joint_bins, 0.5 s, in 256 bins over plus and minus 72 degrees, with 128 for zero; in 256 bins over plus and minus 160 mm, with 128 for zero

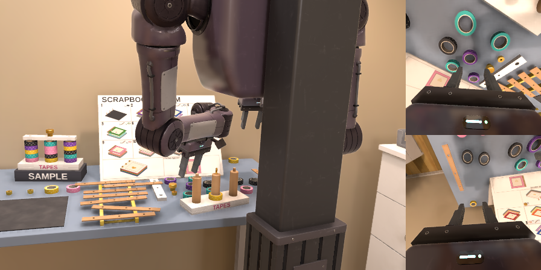R joints -7 5 -1 123 -8 -94 21, 469 -238 198, 38 -7 -92, 20 98 0, 42. L joints 15 -3 -57 80 70 -85 11, 446 1 60, 25 12 -96, -42 91 0, 51. Torso joints 831. Base. Camera -691 471 472, 89 -40 -23, -41 -91 4

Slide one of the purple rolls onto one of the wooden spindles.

131 122 138 125 126 131 116 97 130 126 125 124 125 127 138 117 128 128 128 128
